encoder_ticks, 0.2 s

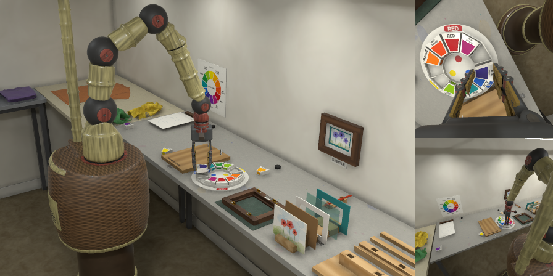R joints 1 7 44 106 0 22 -68, 461 -6 892, 0 0 -100, -92 39 -1, 47. Torso joints 277. Base. Camera -385 -1808 1846, 40 83 -38, 90 -44 0
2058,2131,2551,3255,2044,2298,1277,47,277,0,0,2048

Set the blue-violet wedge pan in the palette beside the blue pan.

2055,2141,2555,3249,2044,2289,1280,41,277,0,0,2048
